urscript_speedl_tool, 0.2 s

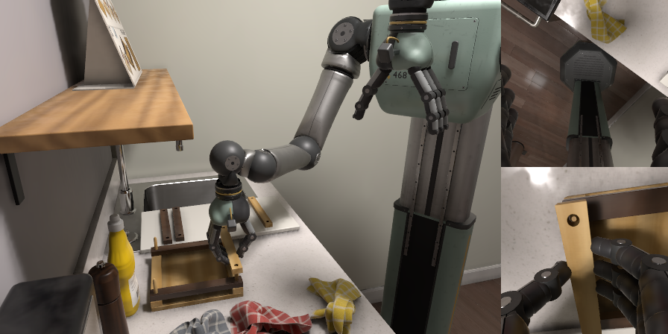R -51 473 736, 0 100 0, -98 0 -19, 18, tips 0 -21 144, 23 14 146, 0 15 146, -23 16 146. L 266 138 656, 0 100 0, -70 0 71, 126, tips 0 76 145, 23 -74 147, 0 -74 147, -23 -74 147. Base. Camera 1465, 0 33 94, 100 1 0

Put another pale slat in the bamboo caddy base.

speedl(in_tool([0.000, -0.004, 0.023, 0.00, 0.00, 0.00]), a=5) # right
rq_move(248) # right
set_thumb([0.000, 0.000, 0.000]) # right
set_index([0.000, 0.000, 0.000]) # right
set_middle([0.000, 0.000, 0.000]) # right
set_ring([0.000, 0.000, 0.000]) # right
speedl(in_tool([0.000, 0.000, 0.000, 0.00, 0.00, 0.00]), a=5) # left
rq_move(0) # left
set_thumb([0.000, 0.000, 0.000]) # left
set_index([0.000, 0.000, 0.000]) # left
set_middle([0.000, 0.000, 0.000]) # left
set_ring([0.000, 0.000, 0.000]) # left
set_base([0.000, 0.000, 0.00])
